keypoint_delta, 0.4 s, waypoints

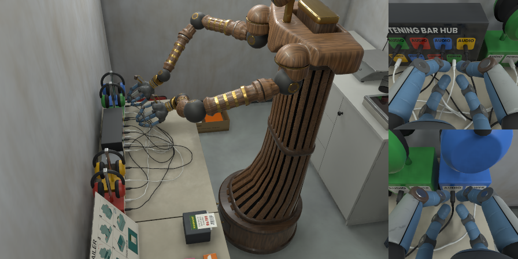R -402 1303 1885, -78 61 -12, 32 56 76, 23, tips 0 -21 179, 21 0 179, 0 21 179, -21 0 179. L -312 1268 1635, -90 41 -16, -41 -64 65, 22, tips 0 21 179, 21 0 179, 0 -21 179, -21 0 179. Base. Camera 1381, 0 63 77, 100 -1 0

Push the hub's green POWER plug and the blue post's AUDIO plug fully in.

R488523496500498498503502505t500500500i501500501m500500500r500500501 L476543496498492503495493503t500500500i500500500m500500500r500500500 B500500500
